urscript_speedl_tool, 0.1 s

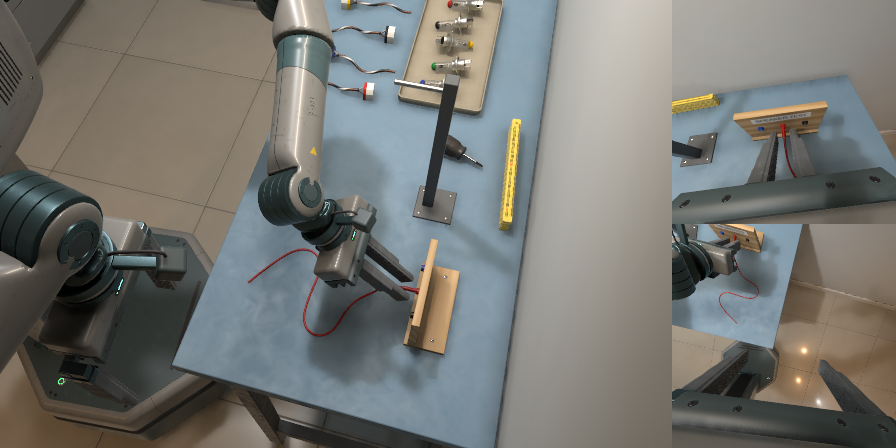R -238 643 222, 0 100 0, -18 0 -98, 128. L 78 869 381, 62 77 -17, -27 0 -96, 22. Camera 931, -3 87 50, 100 3 0

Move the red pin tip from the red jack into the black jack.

speedl(in_tool([0.000, 0.000, 0.000, 0.00, 0.00, 0.00]), a=5) # right
rq_move(0) # right
speedl(in_tool([-0.004, 0.000, 0.009, 0.00, 0.00, 0.00]), a=5) # left
rq_move(211) # left
